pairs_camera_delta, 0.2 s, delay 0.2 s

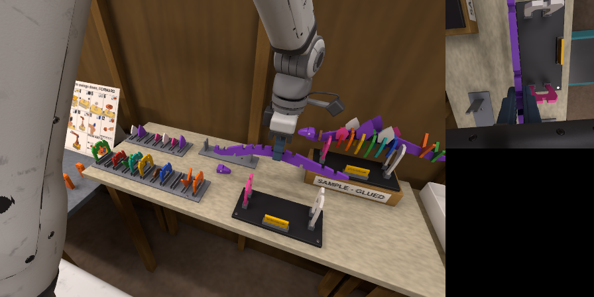R 134 12 510, 0 79 61, -37 57 -74, 8. Base. Camera 471, 1 -79 -61

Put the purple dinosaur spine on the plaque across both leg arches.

position x=+33 y=+41 z=-45 rotation rx=-0.2 ry=+0.1 rz=-0.1 grip=-8 | base forward=+0 left=+0 turn_left=+0.0
